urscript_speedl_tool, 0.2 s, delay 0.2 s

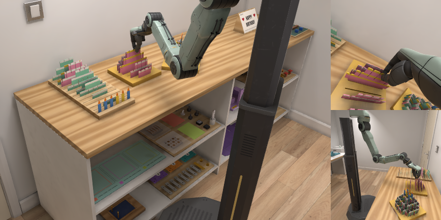R -124 765 1715, -7 99 14, -52 -16 84, 0, tips 20 49 148, 23 64 150, 8 54 76, -14 52 68. Base. Camera 914, 2 56 83, 100 -4 0

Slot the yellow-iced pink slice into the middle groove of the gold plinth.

speedl(in_tool([-0.004, -0.002, 0.017, 0.04, 0.07, 0.01]), a=5)
rq_move(255)
set_thumb([0.000, 0.000, 0.000])
set_index([0.000, 0.000, 0.000])
set_middle([0.000, 0.000, 0.000])
set_ring([0.000, 0.000, 0.000])
set_base([0.000, 0.000, 0.00])
